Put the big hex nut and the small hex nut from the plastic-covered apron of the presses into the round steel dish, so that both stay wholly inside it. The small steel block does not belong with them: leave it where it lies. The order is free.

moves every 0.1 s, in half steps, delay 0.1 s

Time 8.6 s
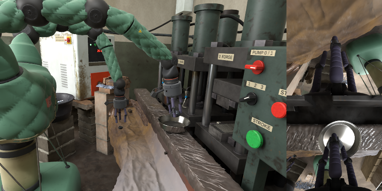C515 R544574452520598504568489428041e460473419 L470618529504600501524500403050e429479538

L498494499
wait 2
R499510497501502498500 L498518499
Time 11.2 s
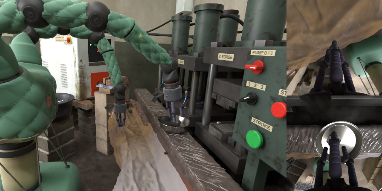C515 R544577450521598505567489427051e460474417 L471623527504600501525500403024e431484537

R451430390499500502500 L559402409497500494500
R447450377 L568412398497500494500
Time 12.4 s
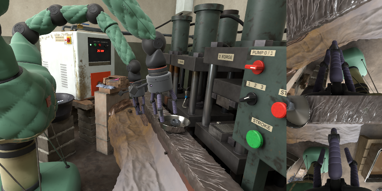C515 R523557398521598505568489427070e443441381 L505583479518598497526492404024e438460502

R497494494 L587450388497500489500
L592456388497500489500
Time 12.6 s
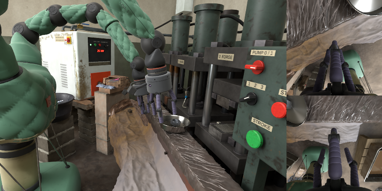C515 R522557397521598505568490427070e443441381 L512579470521598496526490404024e439461496

L592462388496500491500
R497496501 L589472394
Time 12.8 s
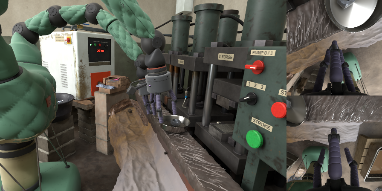C515 R522557397520598505568489427070e443441381 L517577463522597495526490404024e440463493

L583480404497500494500
L566486422497500494500
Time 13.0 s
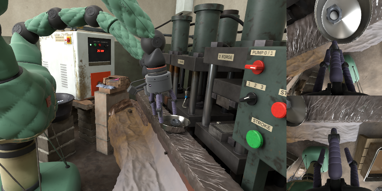C515 R522557397520598505568489427070e443441381 L527574453524597494526488404024e442471483

L548490447
L527492467
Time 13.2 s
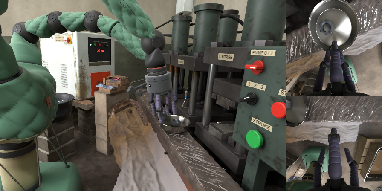C515 R522557397520598505568489427070e443441381 L531574448525597494525488404024e443474480

L513494484
hold
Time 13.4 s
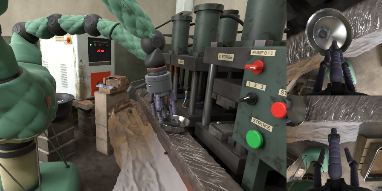C515 R522557397520598505568489427070e443441381 L534573444526596494525487404024e443478477

hold
hold
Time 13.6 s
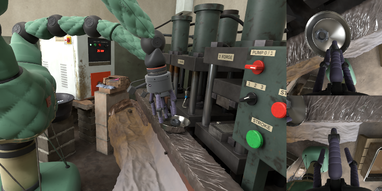C515 R522557397520598505568489427070e443441381 L535573443527596493525486404024e443479476

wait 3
R498496503 L495498504
hold
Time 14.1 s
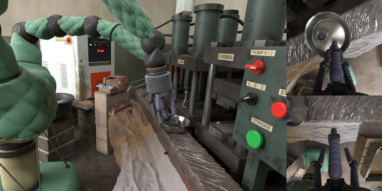C515 R522557397520598505568489427070e443441381 L535573443527596493525486404024e443479476

hold
hold
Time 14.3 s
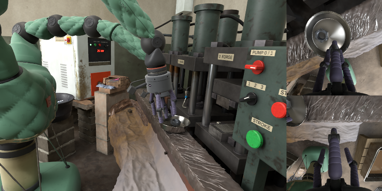C515 R522557397520598505568490427070e443441381 L535573443527596493525486404024e443479476

hold
R497496501 L503514502499500493500
L507532504498500487500
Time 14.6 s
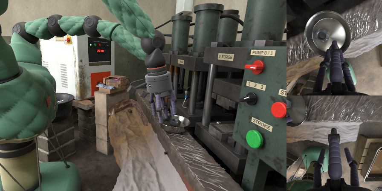C515 R522557397520598505568490427070e443441381 L535573444527596493525486404024e443479477

L510548503497500485500
L510548503
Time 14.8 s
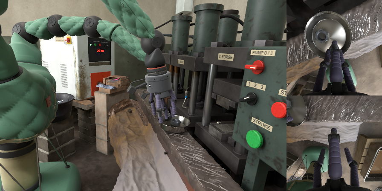C515 R522557397520598505568489427070e443441381 L535575444529596493525486404024e443480477

L506540501
L504530500499500497510
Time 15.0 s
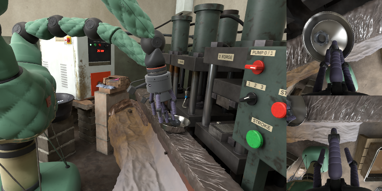C515 R522557397520598505568489427070e443441381 L536580444532594492525484404024e443482477

hold
hold
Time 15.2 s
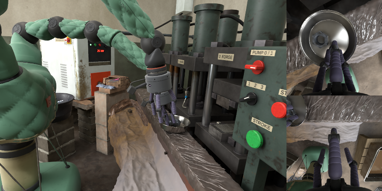C515 R522557397520598505568489427070e443441381 L537583444533594492524483404024e444485477

hold
L497498501
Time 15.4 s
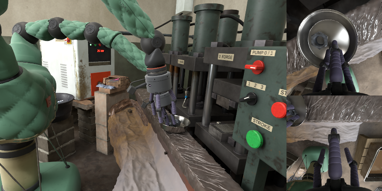C515 R522557397520598505568489427070e443441381 L537584444533594492524483404035e444486477

hold
hold
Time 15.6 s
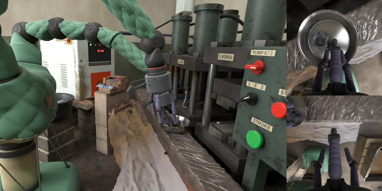C515 R522557397520598505568489427070e443441381 L537584444533594492524483404035e444486477

hold
hold
L492472502
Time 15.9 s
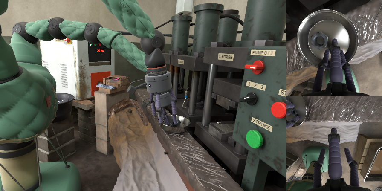C515 R522557397520598505568489427070e443441381 L537584444533594492524483404035e444486476

L484448505500500500535
L470418509
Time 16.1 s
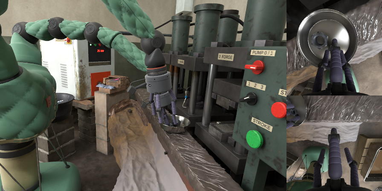C515 R522557397520598505568490427070e443441381 L537583444533594492524483404035e444486477

L451402514
L429404520
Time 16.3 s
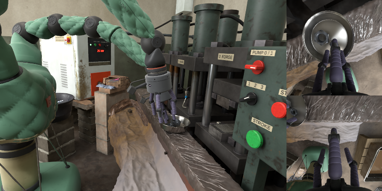C515 R522557397520598505568490427070e443441381 L534575444534594492524483404043e442474479

L411410524
L398426528
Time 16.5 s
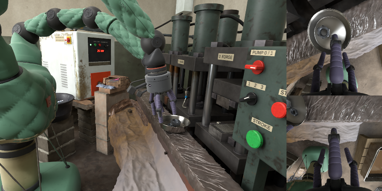C515 R522557397520598505568490427070e443441381 L528567446534594492524483404070e440463482

L390438528
L399452526
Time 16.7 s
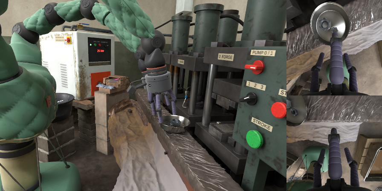C515 R522557397520598505568490427070e443441381 L522563448534594492524483404070e438458484

L414462523
L438474516
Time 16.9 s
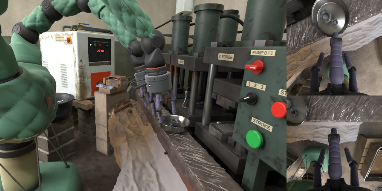C515 R522557397520598505568490427070e443441381 L512559450534594492524483404070e432447488

L461484513
L478490506
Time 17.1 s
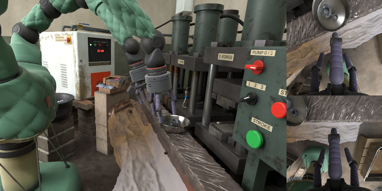C515 R522557397520598505568490427070e443441381 L509558451534594492524483404070e430444490

hold
hold
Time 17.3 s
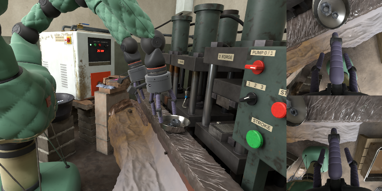C515 R522557397520598505568490427070e443441381 L508557451533594492524483404070e429443490

hold
hold
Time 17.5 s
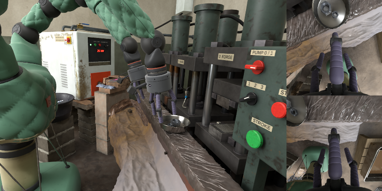C515 R522557397520598505568490427070e443441381 L508557451533594492524483404070e429443490

hold
hold
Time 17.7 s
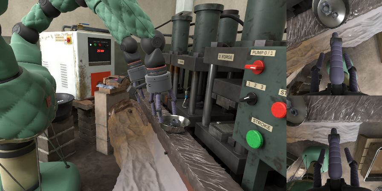C515 R522557397520598505568489427070e443441381 L508557451533594492524483404070e429443490

hold
hold
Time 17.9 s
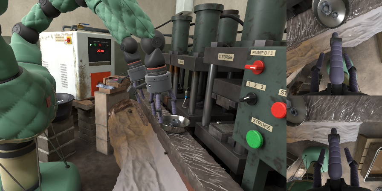C515 R522557397520598505568489427070e443441381 L508557451533594492524483404070e429443490

hold
hold
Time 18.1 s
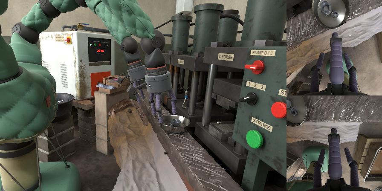C515 R522557397520598505568489427070e443441381 L508557451533594492524483404070e429443490

done
